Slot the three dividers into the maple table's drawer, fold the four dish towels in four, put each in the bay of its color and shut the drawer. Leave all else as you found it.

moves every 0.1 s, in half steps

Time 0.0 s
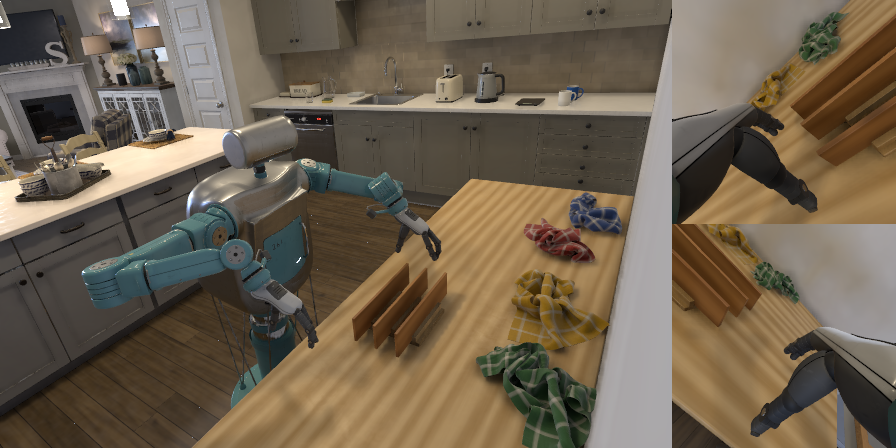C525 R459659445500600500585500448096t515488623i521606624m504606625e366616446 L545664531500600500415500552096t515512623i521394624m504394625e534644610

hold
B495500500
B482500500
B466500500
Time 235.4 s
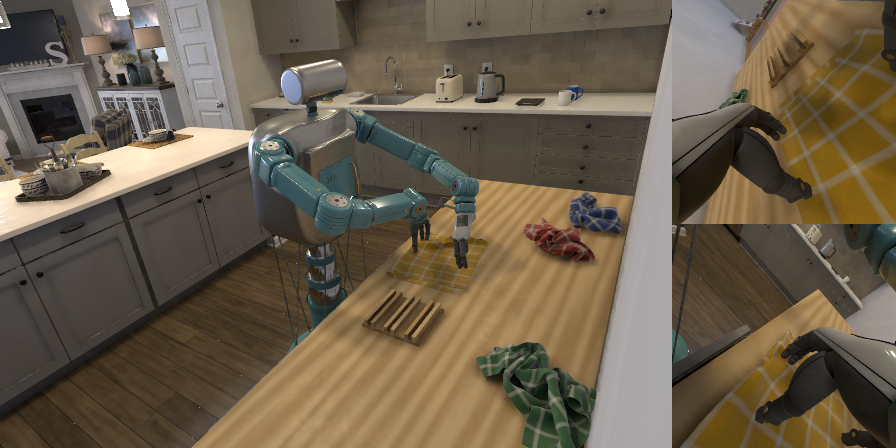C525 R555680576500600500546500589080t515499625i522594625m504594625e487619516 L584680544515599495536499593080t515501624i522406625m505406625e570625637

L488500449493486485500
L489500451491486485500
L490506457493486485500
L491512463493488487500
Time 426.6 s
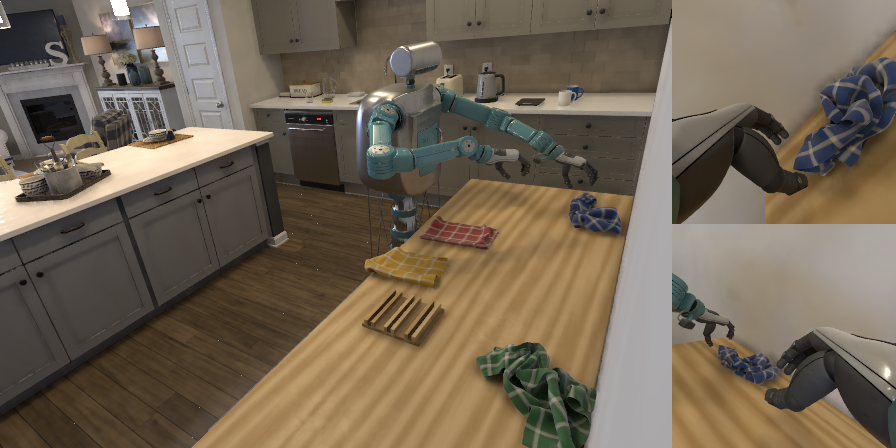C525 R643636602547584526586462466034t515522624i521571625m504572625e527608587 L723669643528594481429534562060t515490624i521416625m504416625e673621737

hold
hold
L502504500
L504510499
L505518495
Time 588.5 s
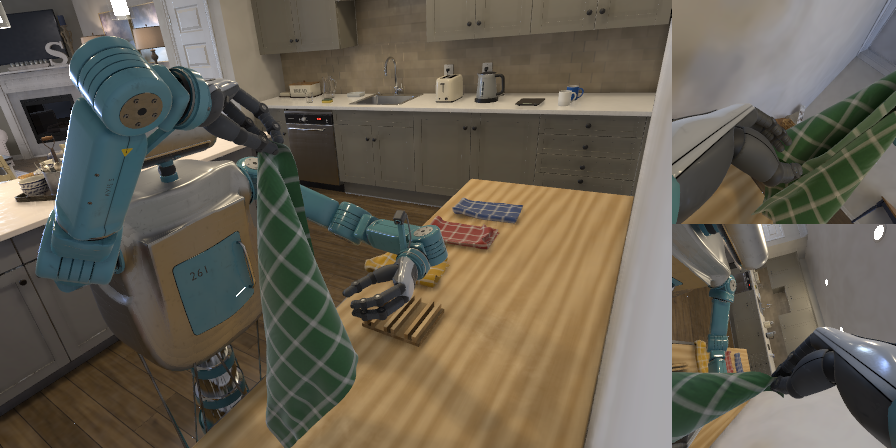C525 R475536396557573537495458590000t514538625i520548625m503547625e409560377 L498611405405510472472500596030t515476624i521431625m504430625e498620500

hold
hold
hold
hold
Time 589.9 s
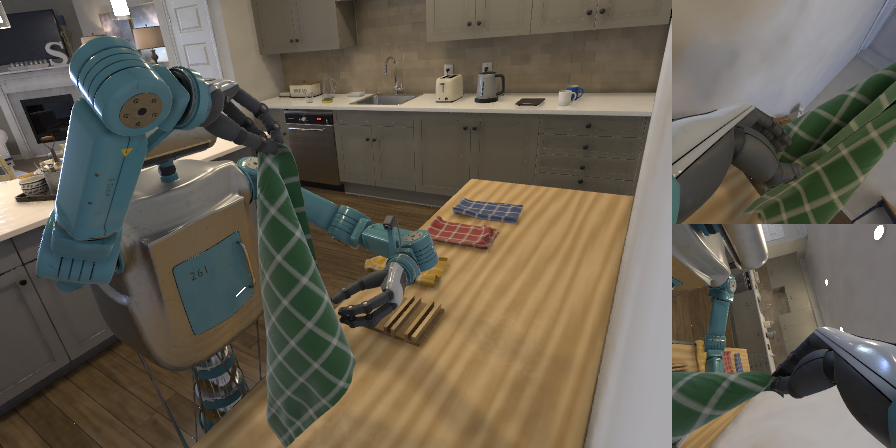C525 R475536396557573537495458590000t514538625i520548625m503547625e409560377 L493612402405510472472500596030t515476624i521431625m504430625e497623500

L476502490
L478502492
L478504492
L480502492
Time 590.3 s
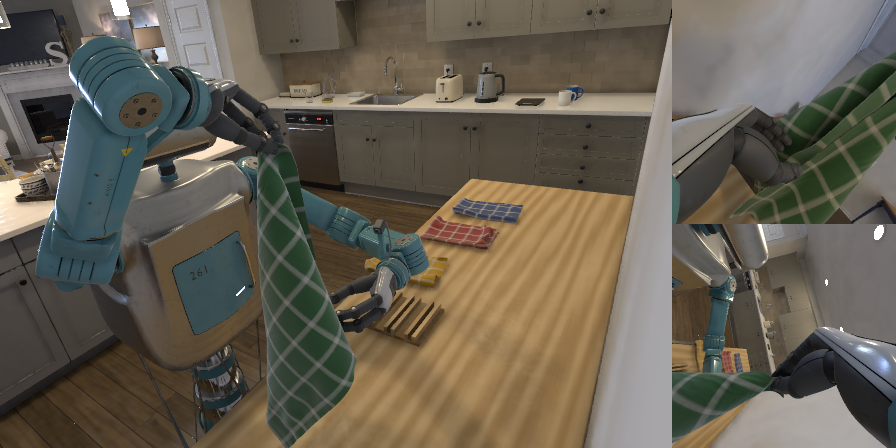C525 R475536396557573537495458590000t514538625i520548625m503547625e409560377 L487612400405510472472500596030t515476624i521431625m504430625e497624501

L483502495
L489502498
L496500499
hold
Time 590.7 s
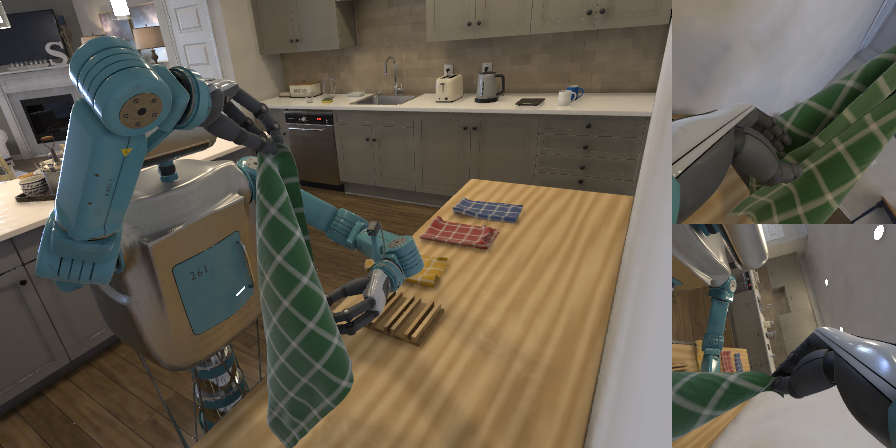C525 R475536396557573537495458590000t514538625i520548625m503547625e409560377 L485612399405510472472500596030t515476624i521431625m504430625e496625501

hold
hold
hold
hold
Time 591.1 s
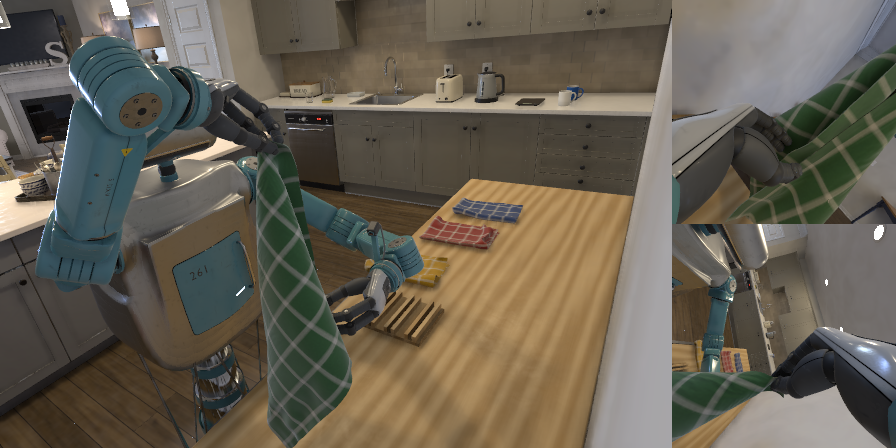C525 R475536396557573537495458590000t514538625i520548625m503547625e409560377 L485612399405510472472500596030t515476624i521431625m504430625e496625501

hold
hold
hold
hold
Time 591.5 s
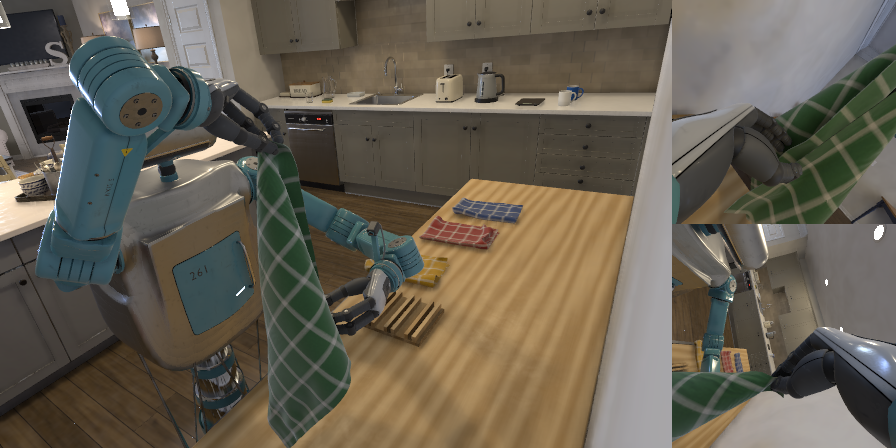C525 R475536396557573537495458590000t514538625i520548625m503547625e409560377 L485612399405510472472500596030t515476624i521431625m504430625e496625500

hold
hold
hold
hold
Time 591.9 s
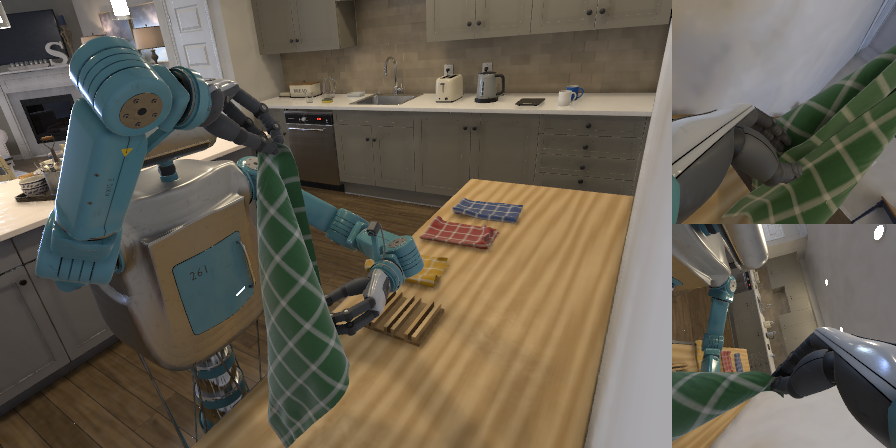C525 R475536396557573537495458590000t514538625i520548625m503547625e409560377 L485612399405510472472500596030t515476624i521431625m504430625e496625500

hold
hold
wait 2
Lt500495500i500504500m500505500
hold
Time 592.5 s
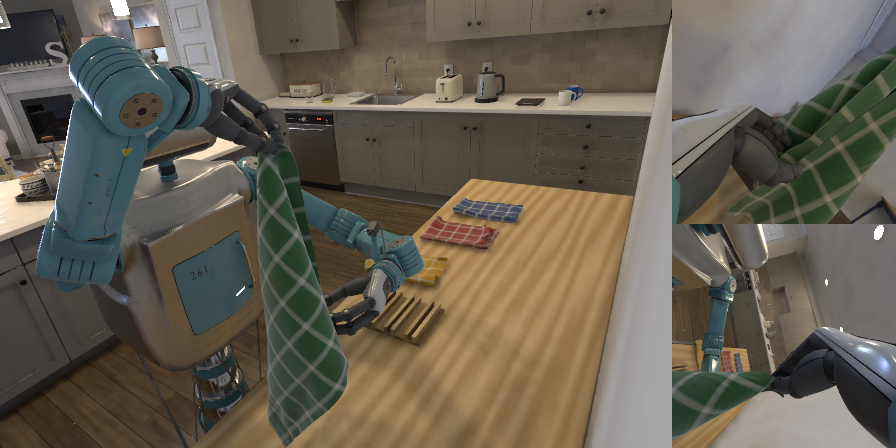C525 R475536396557573537495458590000t514538625i520548625m503547625e409560377 L485612399405510472472500596028t515475624i521432625m504431625e496625501

Lt500495500i500505500m500505500
Lt500496500i500505500m500505500
Lt500496500i500505500m500505500
Lt500496500i500505500m500505500
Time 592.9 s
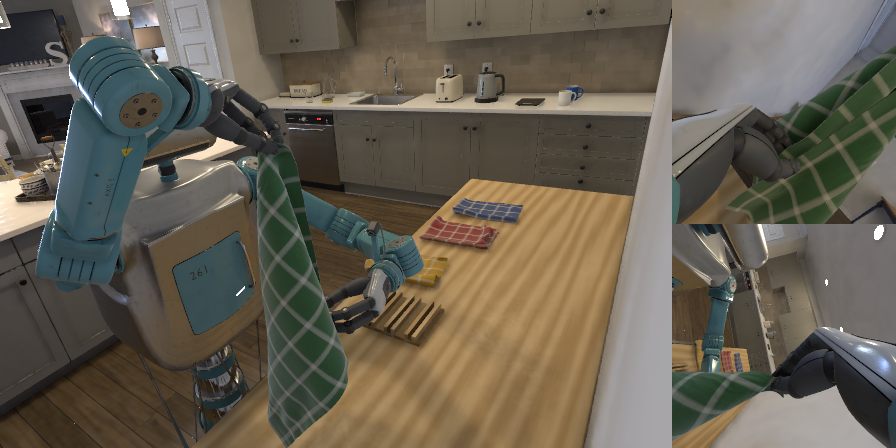C525 R475536396557573537495458590000t514538625i520548625m503547625e409560377 L485612399405510472472500596016t515469624i521438625m504438625e496625501

Lt500496500i500505500m500505500
Lt500496500i500505500m500505500
Lt500496500i500505500m500505500
Lt500496500i500505500m500505500
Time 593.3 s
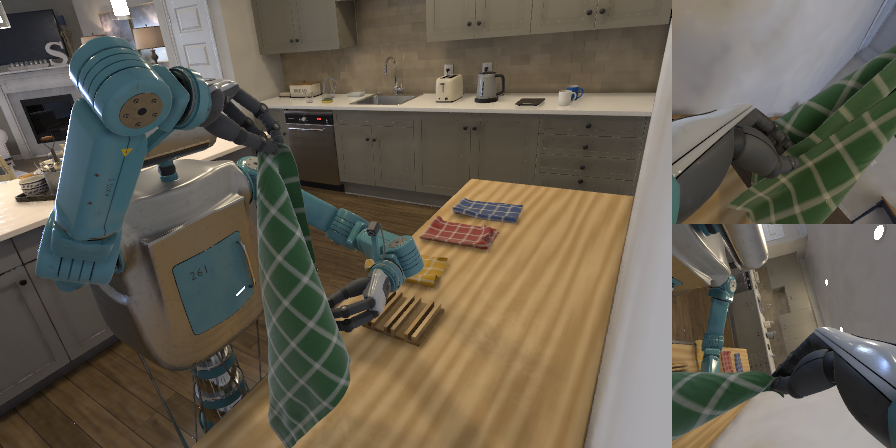C525 R475536396557573537495458590000t514538625i520548625m503547625e409560377 L485612399405510472472500596005t515464624i521444626m504444626e496625501

Lt500496500i500505500m500505500
Lt500495500i500506500m500506500
Lt500495500i500506499m500506500
Lt500494499i500506498
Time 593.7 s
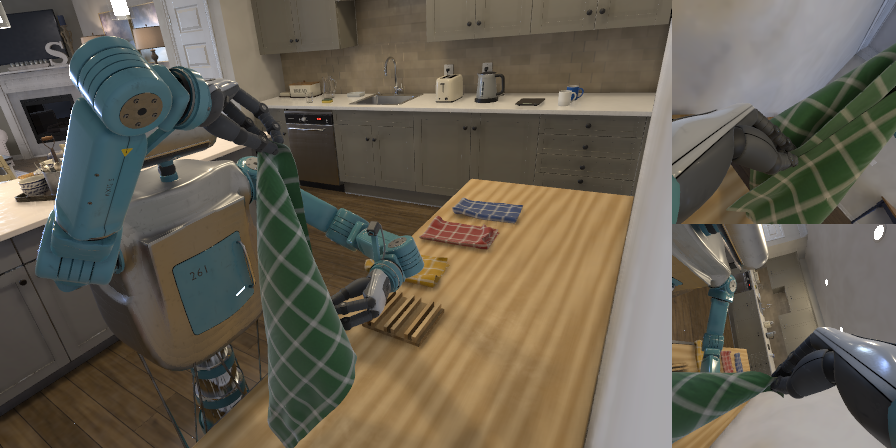C525 R475536396557573537495458590000t514538625i520548625m503547625e409560377 L485612399405510472472500596000t515462625i521448626m504450626e496625501

Lt500494499i500504499m500502499
Lt501488496i499509497m500504497
Lt502481493i498514495m500506496
Lt502476489i497518492m501508495
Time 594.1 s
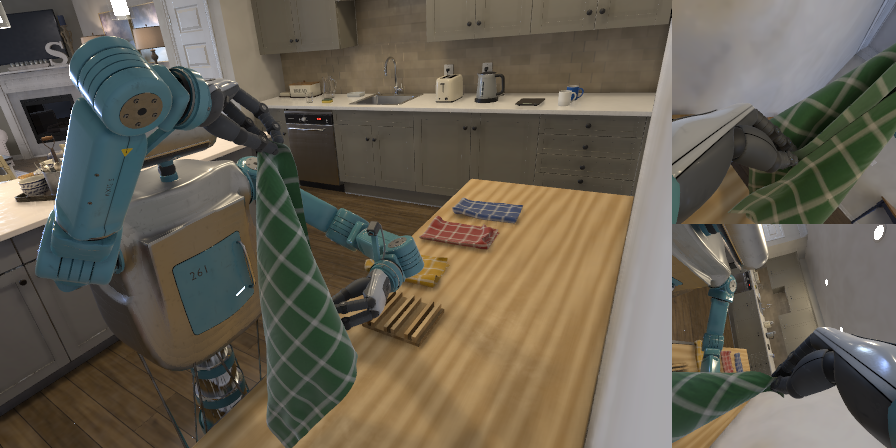C525 R475536396557573537495458590000t514538625i520548625m503547625e409560377 L485612399405510472472500596000t515461625i522449626m504452626e496625501

L498500498t502476490m501508496
L496502499
hold
L498502500
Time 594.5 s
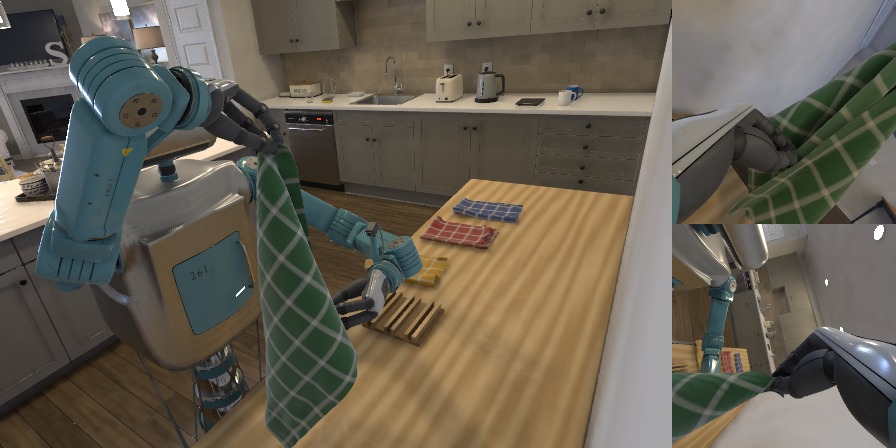C525 R475536396557573537495458590000t514538625i520548625m503547625e409560377 L484613399405510472472500596000t515459625i522450626m505452625e496625501

hold
hold
hold
hold
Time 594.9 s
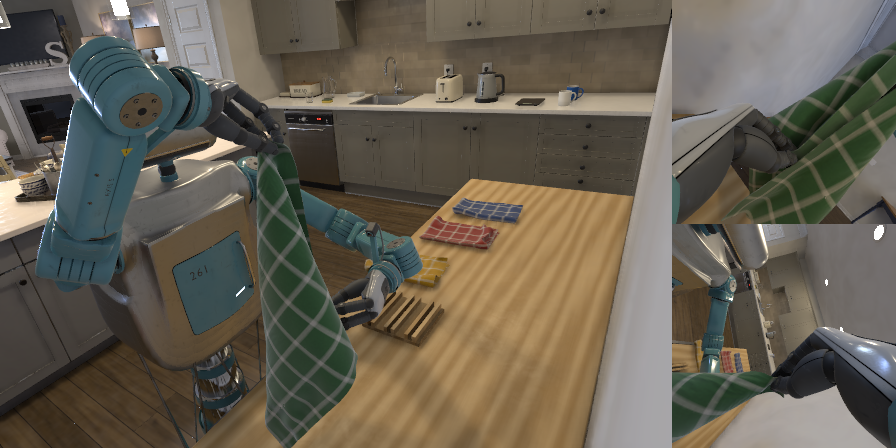C525 R475536396557573537495458590000t514538625i520548625m503547625e409560377 L484613399405510472472500596000t515459625i522450626m505452625e496625501

hold
hold
hold
hold
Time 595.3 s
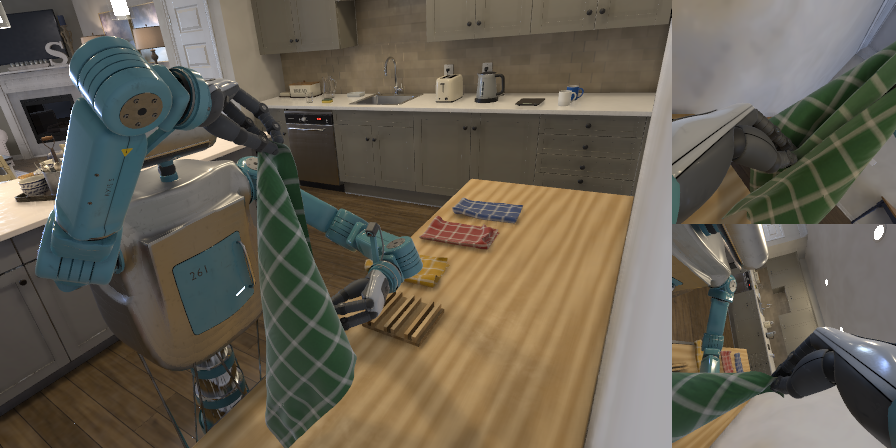C525 R475536396557573537495458590000t514538625i520548625m503547625e409560377 L484613399405510472472500596000t515459625i522450626m505452625e496625501

hold
hold
hold
hold
hold
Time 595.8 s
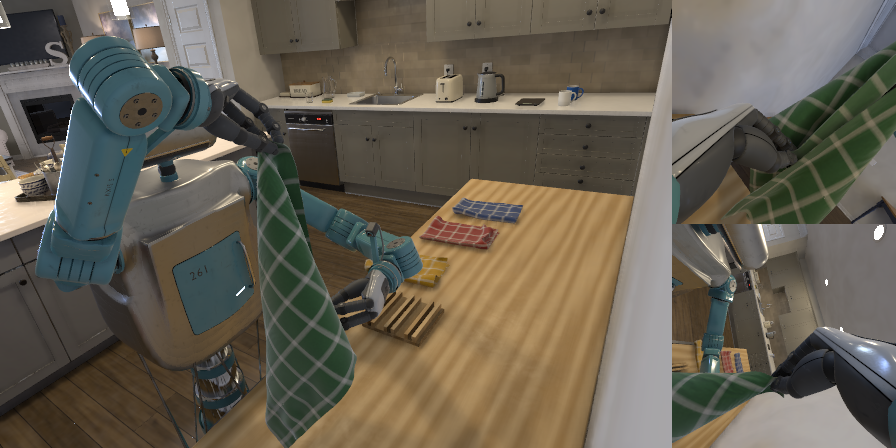C525 R475536396557573537495458590000t514538625i520548625m503547625e409560377 L484613399405510472472500596000t515459625i522450626m505452625e496625501

hold
hold
hold
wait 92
R499500496 L503496504501498496500
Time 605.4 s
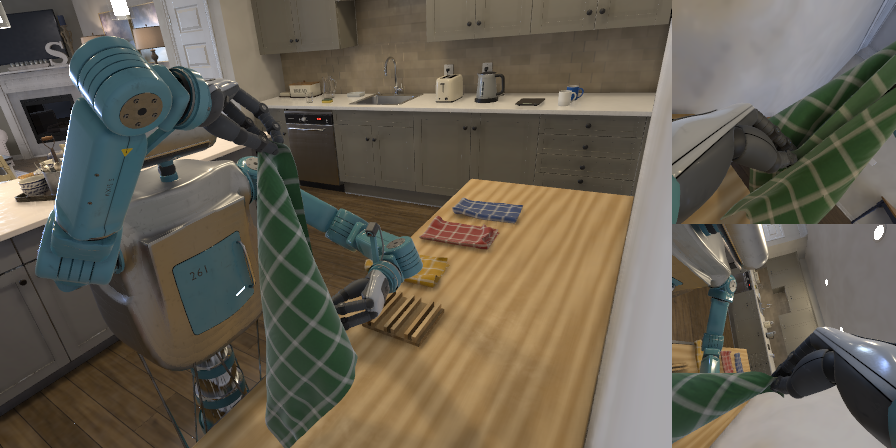C525 R475536396557573537495458590000t514538625i520548625m503547625e409560377 L484613399405510472472500596000t515459624i522450626m505452625e496625501

R500502492500500498500 L507490507500496492500
R500504488501500494500 L517482513501492485500
R501508482502500489500 L522478518504490479500
R500508478502500489500 L525474522505488475500
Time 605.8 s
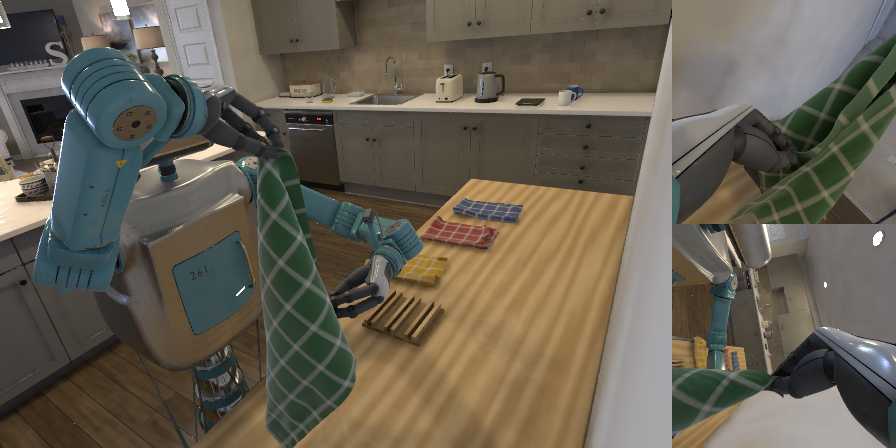C525 R475537393561570538493457590000t514538625i520548625m503547625e409562375 L488609402409523466466502594000t515459624i522450626m505452625e499622505

R500508478500500490500 L527474523505488475500
R500508480500500490500 L527472523503488475500
R500510480502500487500 L527472523503488473500
R500508478502500487500 L526474521505488473500
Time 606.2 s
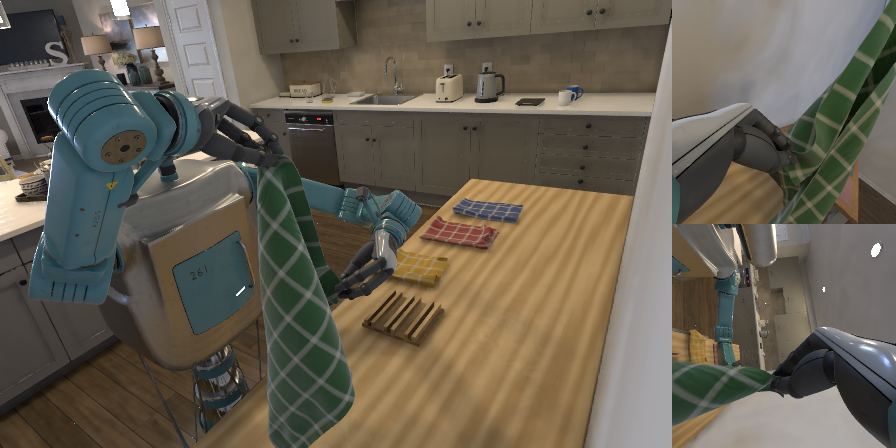C525 R475539388567564538489457590000t514538625i520548625m503547625e407566372 L494604406418540459458507591000t515459625i522450626m505452625e504615512

R500508478502500489500 L526474521505488475500
R500508480500500490500 L525474522503488475500
R500508480500500490500e490508490 L525474522503488473500
R502508479502500489500e488510490 L524474520505488473500
